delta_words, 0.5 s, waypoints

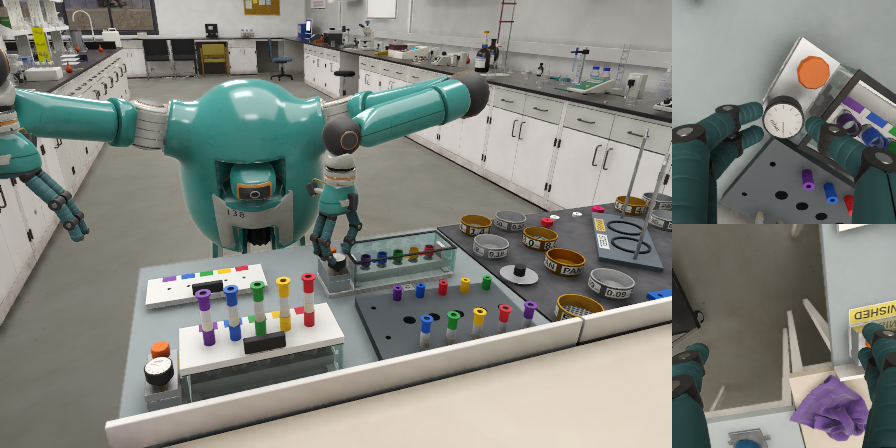R -455 290 603, 0 100 -1, 99 0 15, 126, tips 0 -75 146, 12 74 147, -12 74 147. L 5 432 813, -3 100 -2, 70 3 72, 35, tips 0 27 145, 12 -26 147, -12 -25 147. Camera 527, 0 41 91, 100 -1 0

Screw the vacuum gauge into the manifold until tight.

R right 0 L left 2 up 1 ccw 56 open 6t500503500i500497500m500496500
